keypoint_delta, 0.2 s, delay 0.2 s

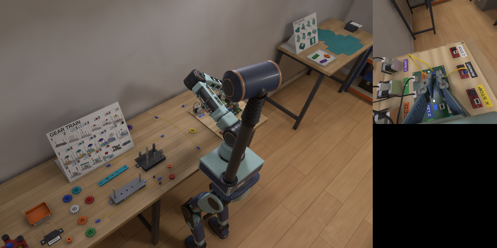R 478 1319 1536, 44 82 38, 68 -2 -74, 8. Base. Camera 1384, 7 71 70, 100 -9 0

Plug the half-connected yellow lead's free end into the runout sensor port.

R500502503506502492495502503 B500500500
